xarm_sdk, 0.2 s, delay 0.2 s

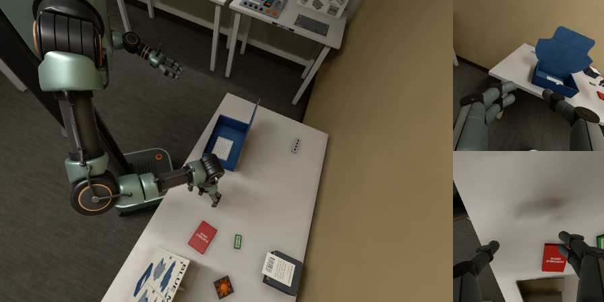R 312 -459 904, -9 -5 -99, 70 -71 -2, 96, tips 0 -57 146, 12 56 147, -12 56 147. L 341 132 1013, 76 -51 -40, -43 -86 27, 43, tips 0 31 145, 12 -29 146, -12 -30 146. Base. Camera 209 -706 1753, 27 43 -86, 94 -31 14
right.set_servo_cartesian([311.8, -459.0, 904.2, -178.6, 5.8, 44.6])
right.set_gripper_position(645)
right.move_thumb(0.0, -56.7, 145.8)
right.move_index(11.5, 56.3, 147.0)
right.move_middle(-11.5, 55.9, 146.7)
left.set_servo_cartesian([341.4, 131.8, 1013.3, 146.3, -61.0, 3.7])
left.set_gripper_position(293)
left.move_thumb(0.0, 30.9, 145.1)
left.move_index(11.5, -29.4, 146.2)
left.move_middle(-11.5, -29.7, 146.3)
base.move(0.0, 0.0, 0.0)

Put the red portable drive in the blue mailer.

right.set_servo_cartesian([278.3, -559.7, 898.3, -179.5, 6.0, 40.7])
right.set_gripper_position(643)
right.move_thumb(0.0, -56.6, 145.9)
right.move_index(11.5, 56.0, 147.0)
right.move_middle(-11.5, 55.6, 146.8)
left.set_servo_cartesian([341.5, 131.7, 1013.2, 146.2, -60.9, 3.8])
left.set_gripper_position(294)
left.move_thumb(0.0, 31.0, 145.0)
left.move_index(11.5, -29.5, 146.1)
left.move_middle(-11.5, -29.8, 146.2)
base.move(0.1, -0.1, 0.0)
